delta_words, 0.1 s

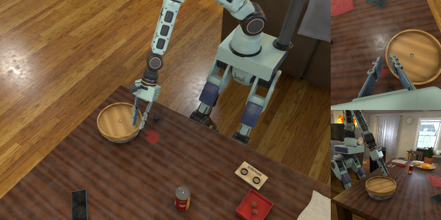R -124 1044 819, -27 86 -43, -86 -2 50, 28. Camera 1147, 0 76 65, 100 1 0

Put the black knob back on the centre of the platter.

R right 12 up 12 away 13 tipaway 5 ccw 8 open 21
